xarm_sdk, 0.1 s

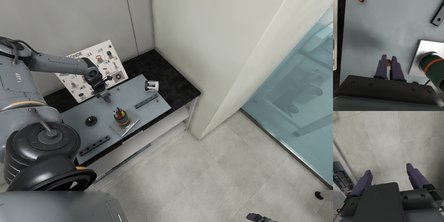R 455 -300 837, 0 0 -100, 0 -100 0, 94. L 182 709 881, 0 1 -100, 22 -98 -1, 14. Base. Head 55 59. Camera 199 55 1624, 29 42 -86, 82 -58 0
right.set_servo_cartesian([455.0, -300.3, 837.3, -180.0, 0.0, 0.0])
right.set_gripper_position(850)
left.set_servo_cartesian([181.8, 708.9, 880.8, -179.6, -0.2, 12.5])
left.set_gripper_position(123)
base.move(0.0, 0.0, 0.0)
head.move(54.7, 59.4)

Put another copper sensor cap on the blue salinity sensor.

right.set_servo_cartesian([454.7, -300.4, 837.1, -180.0, 0.0, 0.0])
left.set_servo_cartesian([185.7, 690.4, 909.7, -180.3, -0.1, 21.5])
left.set_gripper_position(3)
base.move(0.1, 0.0, 0.0)
